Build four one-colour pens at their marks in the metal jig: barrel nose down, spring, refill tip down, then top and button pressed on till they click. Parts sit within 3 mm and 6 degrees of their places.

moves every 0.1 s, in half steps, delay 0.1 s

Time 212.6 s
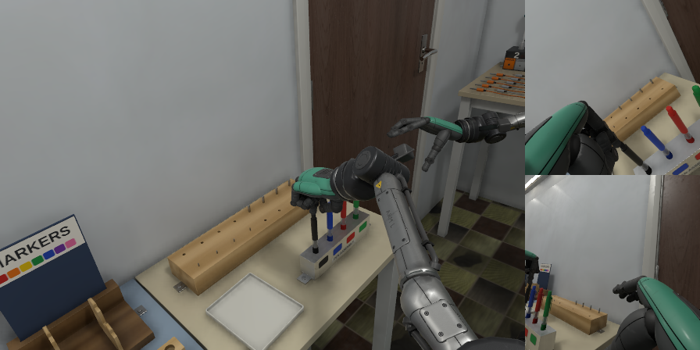C531 R582620462421552467438430537096t515488623i521606624m504606625r487607622l472604602e713589456 L515615402483596522559527424000t521456580i517449625m506456574r490460566l478461559e536584288

L498496499
L498484499i500501500
L500468500
L503454499i500499500
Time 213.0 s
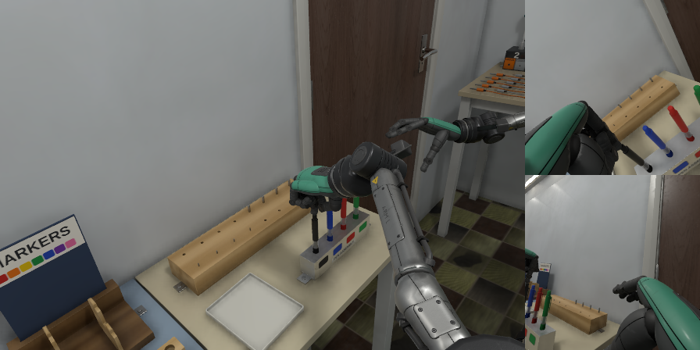C531 R581620463421552467438430537096t515488623i521606624m504606625r487607622l472604602e713589457 L514614402485597519560524424000t521456580i517453624m506456574r490460566l478461559e535583288

L504440495
L503428486
L504428472
L507436462
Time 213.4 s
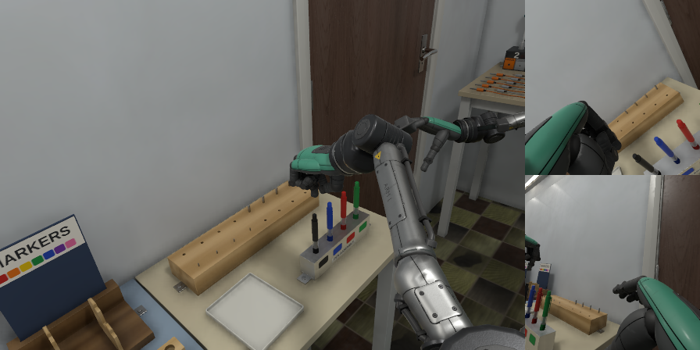C531 R581620463421552467438430537096t515488623i521606624m504606625r487607622l472604602e713589457 L515600400485597519560525424000t521456580i517453624m506456574r490460566l478461559e534578287

L506452464
L505468474
L502484488
hold
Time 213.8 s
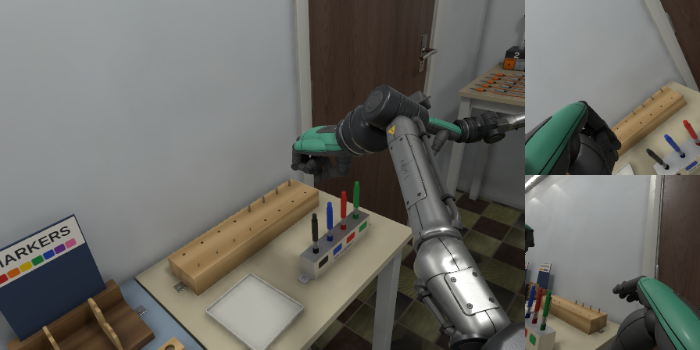C531 R582620463421552467438430537096t515488623i521606624m504606625r487607622l472604602e713589457 L516591393485597519560524424000t521456580i517453624m506456574r490460566l478461559e536571282

L500500500
hold
hold
L500500500i500501500
